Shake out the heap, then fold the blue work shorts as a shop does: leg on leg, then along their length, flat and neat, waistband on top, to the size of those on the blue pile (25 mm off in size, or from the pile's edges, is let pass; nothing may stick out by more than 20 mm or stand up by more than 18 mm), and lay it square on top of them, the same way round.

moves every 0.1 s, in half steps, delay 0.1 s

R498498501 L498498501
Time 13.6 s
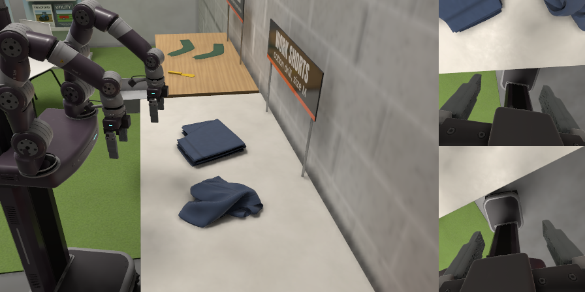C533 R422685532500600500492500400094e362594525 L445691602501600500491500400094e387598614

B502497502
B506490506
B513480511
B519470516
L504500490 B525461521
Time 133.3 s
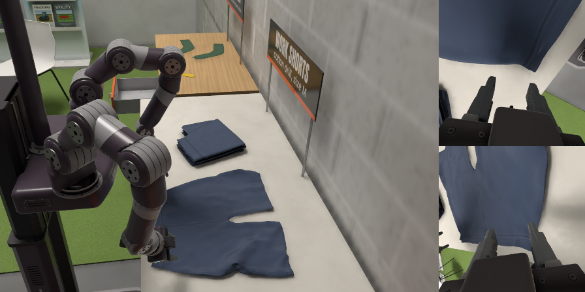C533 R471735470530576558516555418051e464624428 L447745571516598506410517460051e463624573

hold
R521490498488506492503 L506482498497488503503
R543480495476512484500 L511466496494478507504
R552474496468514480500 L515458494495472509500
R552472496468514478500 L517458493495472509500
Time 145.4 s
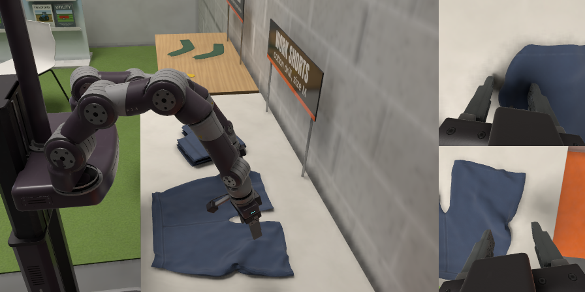C533 R530710468525596512543501410061e473599463 L534759603541591498495500400056e468653588

L496498500
hold
L496498500
hold
L496502500
L497506499
L497504499
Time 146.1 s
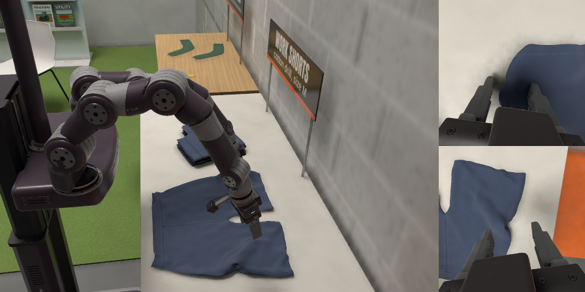C533 R530710468525596512543501410061e473599463 L533760603541591498495500400056e468653588

L497500499
hold
hold
L496500500
L496502500
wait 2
L497500499500500500482
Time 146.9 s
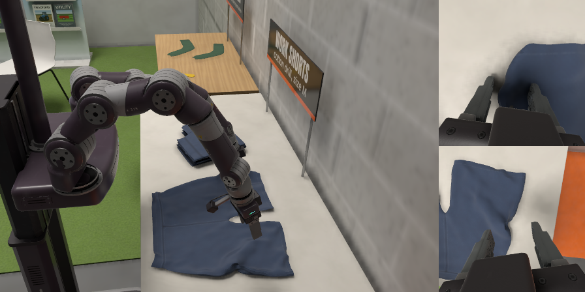C533 R529710468525596512543501410061e473599463 L533761603541591498495500400056e468654588

hold
hold
hold
hold
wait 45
L496500500500500500490
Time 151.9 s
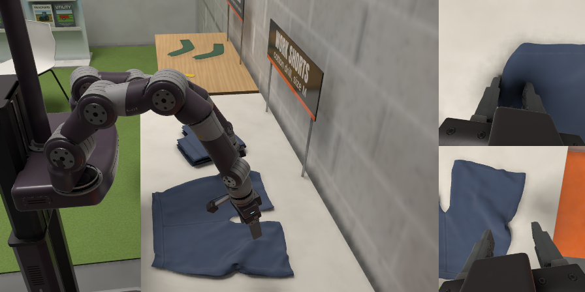C533 R529710468525596512543501410061e473599463 L533760603541591498495500400038e468654588

L496500500500500500490
L496500500502500499490
hold
hold
hold
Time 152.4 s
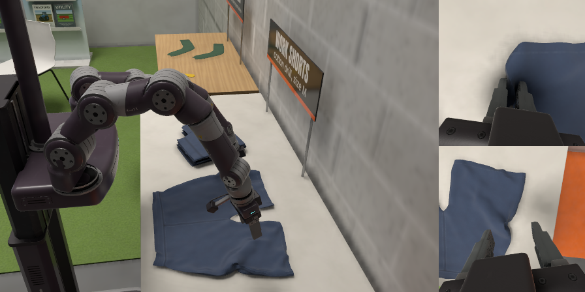C533 R529710468525596512543501410061e473599463 L533760603541591498495500400018e468654588

L496502500500500500491
L496502500500500500491
L496500500500500500495
L496502501500500500495
L498502501
